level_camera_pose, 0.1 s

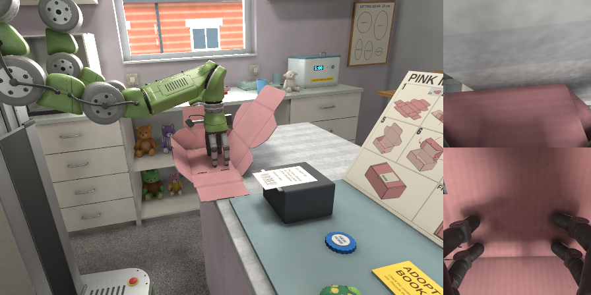R -31 341 826, 1 100 1, -21 0 98, 78, tips 18 -48 147, 18 46 147, -18 49 146, -18 -49 147. L -72 354 957, 18 72 -67, 98 -10 16, 126, tips 18 101 127, 18 -101 129, -18 -102 129, -18 104 127. Base. Camera 1208, -2 35 94, 100 5 0
R492585457501600501479500598078t500500500i500500500m500500500r500500500 L482588489518572433598490516126t500500500i500500500m500500500r500500500 B500500500

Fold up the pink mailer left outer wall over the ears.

R492588456500600500479500598085i500506501m500499500r500502501 L482589487522572434597490521126i500499499r500498502
